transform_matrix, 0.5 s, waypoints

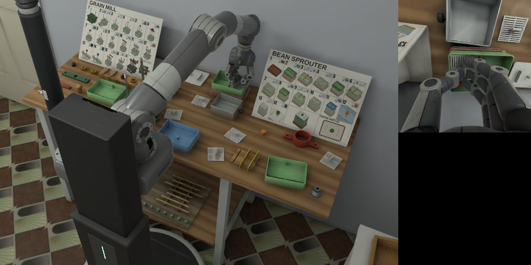R 771 -53 95, -2 4 -100, -10 99 4, 0, tips 0 -12 175, 30 5 177, 0 11 178, -30 5 177. Base. Camera -669 -621 1282, 63 33 -70, 48 -87 2
matrix: -0.994 -0.103 -0.020 0.771 -0.104 0.994 0.041 -0.053 0.016 0.043 -0.999 0.095; gripper: 0.000; thumb: 0.000 -0.012 0.175; index: 0.030 0.005 0.177; middle: 0.000 0.011 0.178; ring: -0.030 0.005 0.177
base: 0.000 0.000 0.000

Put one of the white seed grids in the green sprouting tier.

matrix: -0.994 -0.104 -0.019 0.771 -0.105 0.994 0.041 -0.053 0.014 0.043 -0.999 0.083; thumb: 0.000 -0.007 0.173; index: 0.030 0.005 0.176; middle: 0.000 0.003 0.176
